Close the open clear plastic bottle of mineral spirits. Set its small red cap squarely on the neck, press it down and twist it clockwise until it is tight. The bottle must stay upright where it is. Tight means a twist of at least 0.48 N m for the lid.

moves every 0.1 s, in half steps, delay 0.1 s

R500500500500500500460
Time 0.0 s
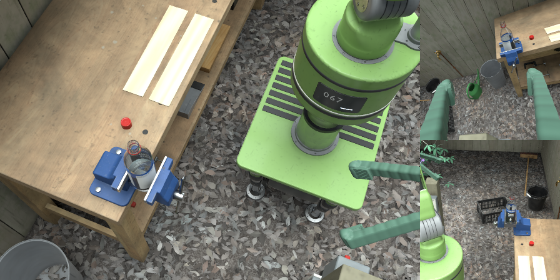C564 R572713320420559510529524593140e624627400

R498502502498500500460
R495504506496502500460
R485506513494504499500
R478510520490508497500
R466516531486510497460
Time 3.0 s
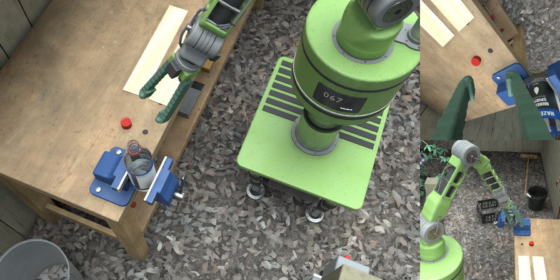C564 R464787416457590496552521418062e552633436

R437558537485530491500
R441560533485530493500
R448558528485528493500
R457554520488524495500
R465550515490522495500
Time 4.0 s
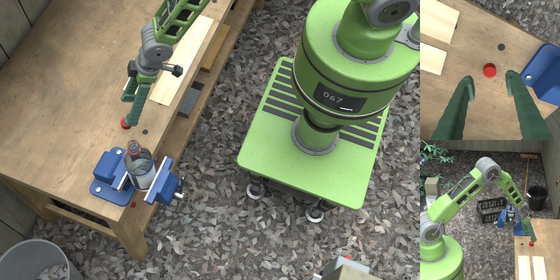C564 R445811425466594494518500402062e529656440

hold
hold
R500500500
hold
hold
R496508500
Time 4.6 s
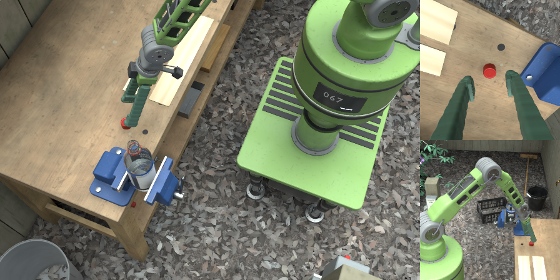C564 R445812425466594494518500402062e529656440

R492518499
R486532495
R479542494
R479548494
R480550496500500500488
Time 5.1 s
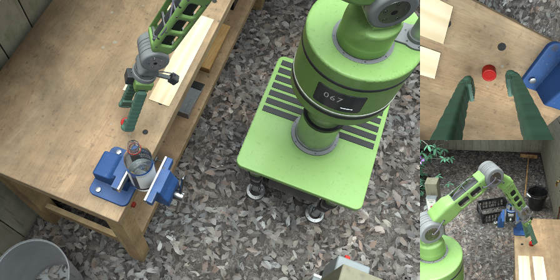C564 R441821424466594494518500402062e524665439

R484544495
R486534497
R492522499
R496512500
R498506500
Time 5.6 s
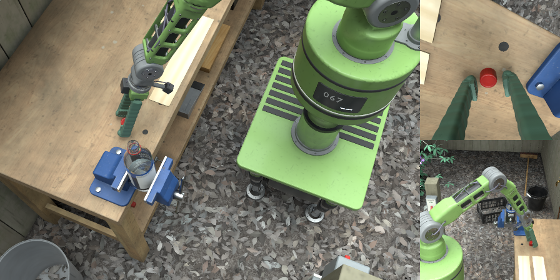C564 R437829423466594494518500402050e520672438

hold
hold
R500500500498500500460
R500500500500500500460
R500500500500498500460
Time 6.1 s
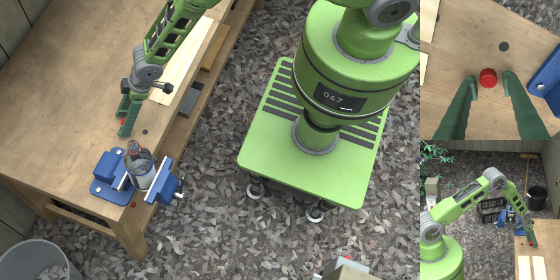C564 R437829423466594494518500402049e520673438

hold
R500500500500500500460
R500500500500500500466
hold
hold
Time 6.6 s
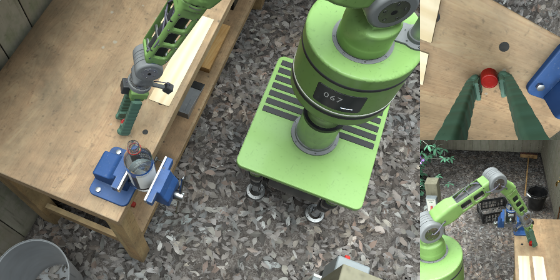C564 R437829423466594493519500402033e520673439

hold
hold
hold
hold
R500494500
R500484500
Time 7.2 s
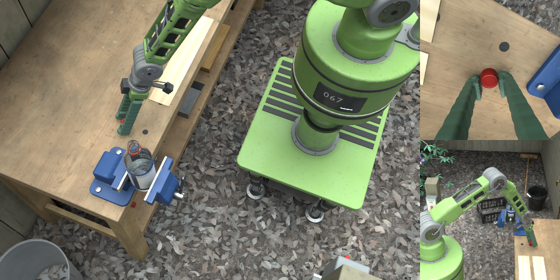C564 R437829423466594493519500402032e520672439

R500468500
R502452500
R502434498
R502418496
R503402492
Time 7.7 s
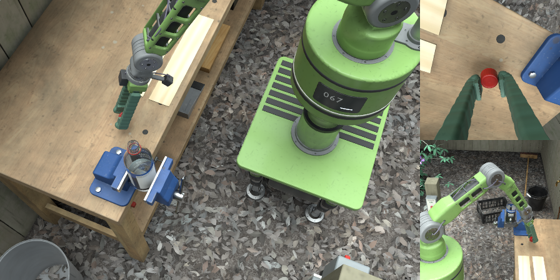C564 R437814422466594493519500402032e526661439

R505392490
R507386485500498498500
R508384479500496500500
R510384473502496502500
R513386467502494502500
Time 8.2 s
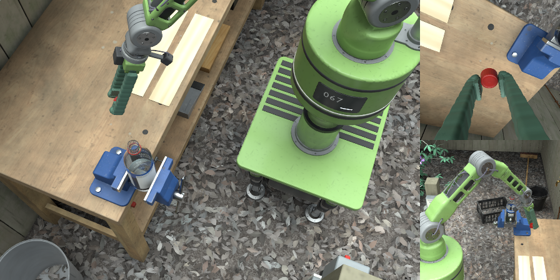C564 R439786418465593493521500402032e537646440

R517390458502492504500
R518394450502492504500
R521400442504490506500
R524406432505488508500
R530420423505488508500
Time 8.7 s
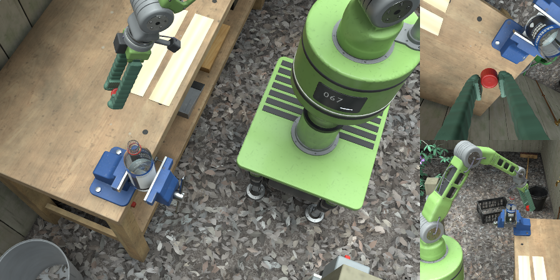C564 R445754403460591493529505405032e557630436

R533432417505486510500
R533450413505484510500
R533466415505484510500
R532484421505486508500
R528500429505488508500
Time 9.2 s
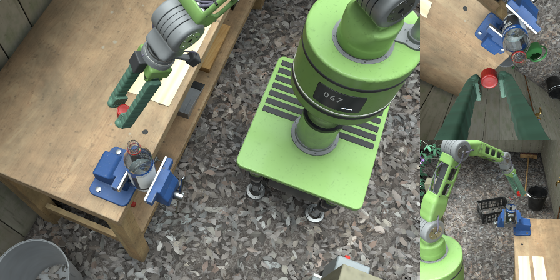C564 R454742380453588492541514410032e567625429

R523512440505490508500
R518520452502492506500
R513522467502494504500
R508522477502496504500
R505518488500496502500
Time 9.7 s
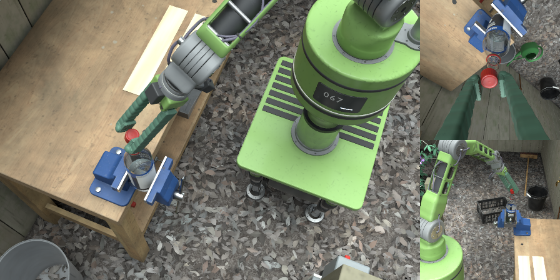C564 R458747369449585492546520413032e568627423

R503512494500498502500
hold
hold
R500500498
R500500500
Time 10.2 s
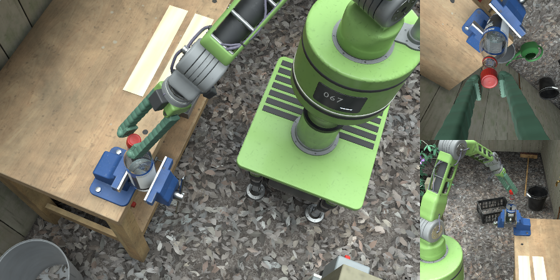C564 R459748368448585492546520414032e568627423

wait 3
R500504500
R500510502
R498512502
R498512502
R500512500
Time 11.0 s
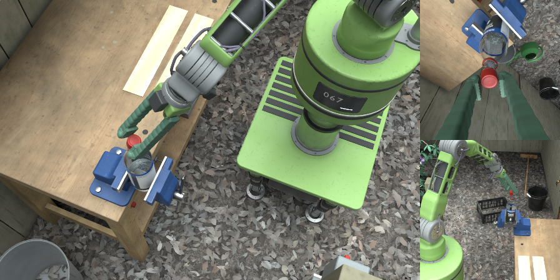C564 R459750368448585492546520414032e567628422

R502512500
R500510500
R498506500
R494502502
R494500502
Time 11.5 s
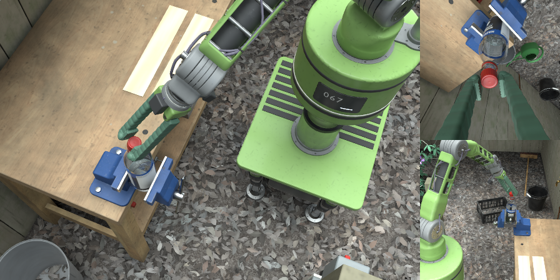C564 R458752368448585492546520414032e566628422

R494502502498500496500
R496502502497500492500
R494504502495500488500
R494506502493500483500
R494508502492500481500
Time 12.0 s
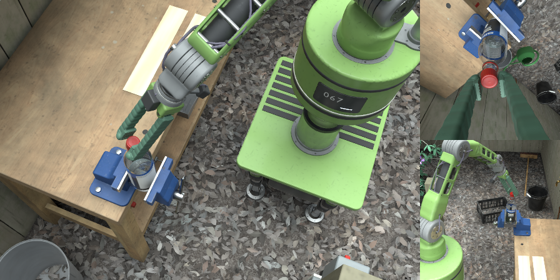C564 R457753369457589489548512413032e563630423

R494510502492500481500
R496510500493500483500
R496512500493500487500
R498512500
R500512500
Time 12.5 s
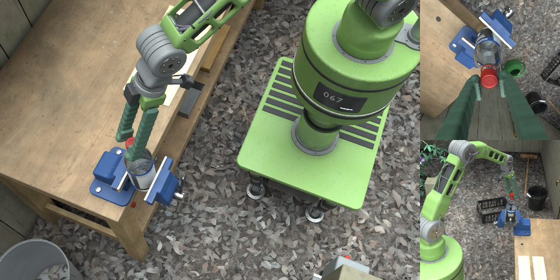C564 R457756369470594483549500413032e557633424

R500508500500500500500
hold
R498504502
hold
R500500500
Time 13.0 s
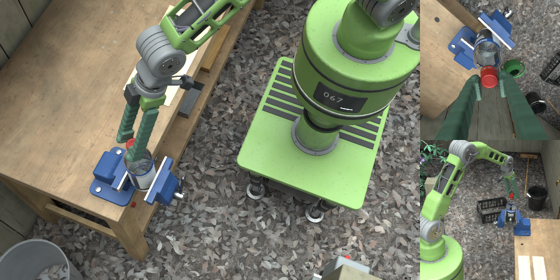C564 R457757369470594483549500413032e556634424

hold
hold
hold
R500500500500500500517
hold
hold
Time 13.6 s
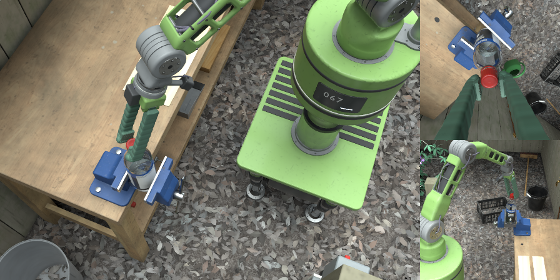C564 R457757369470594483548500413032e557634424

hold
hold
hold
hold
R500502500504490500500
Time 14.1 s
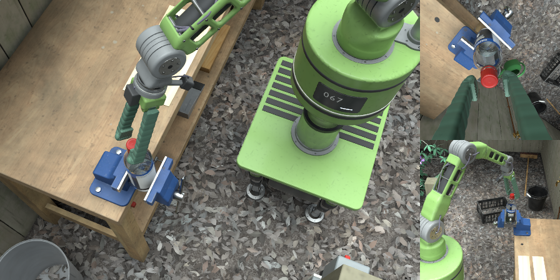C564 R457757369470594483549500413050e556634424

R500504502510476501500
R500504502518450501500
R502500500526422502500
R502500500530406502500
R502502502532398499500
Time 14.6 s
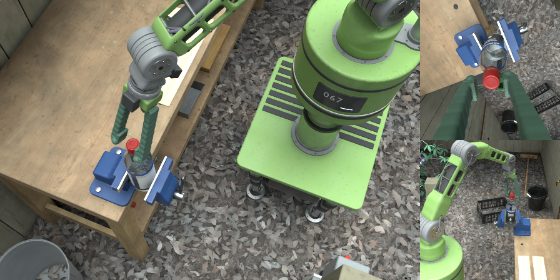C564 R458757369477597487587514453050e553637422

R502500502530394498500
R504502500528394496500
R504500500524394494500
R504500500519392492500
R502502502515396491500
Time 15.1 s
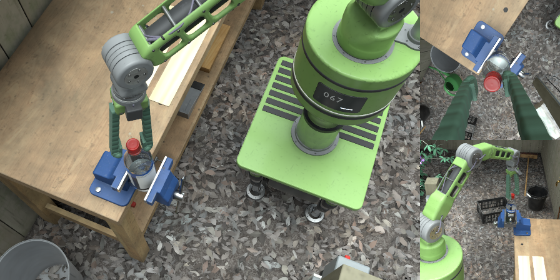C564 R458757369490599494590511542050e547644419

R502502502513404491500
R502500502509424493500
R502500500505450494460
R502500500502474496460
R500502500500490498460
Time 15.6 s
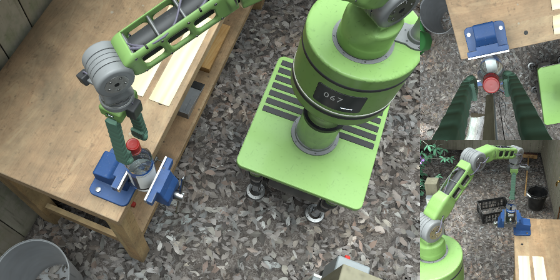C564 R459757369500600500540500591049e541652415

hold
R500500500500500500460
R500500500500500502465
hold
hold
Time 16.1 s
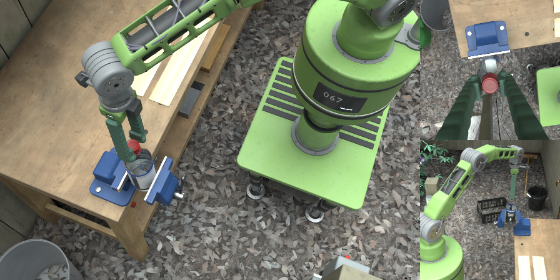C564 R459757369500600500539500592033e541652415

R498498500
hold
hold
hold
hold
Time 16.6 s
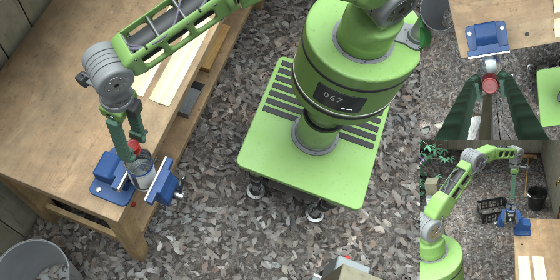C564 R459757369500600500540500592032e541652415

hold
R498496500
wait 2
R498500500
R500508500500504500500
R500510500500520500500
R500508502500540500500
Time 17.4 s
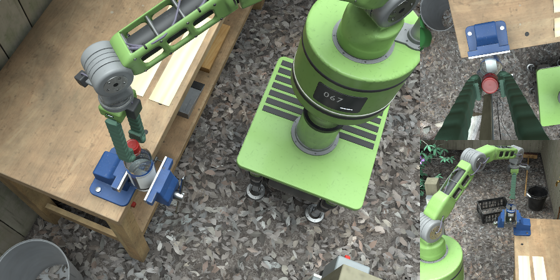C564 R459757369500600500542500591032e541652415

R500508502500572498500
R502508502500598498500
R502508502500610500500
R502508502500612500500
R502508500500612500500
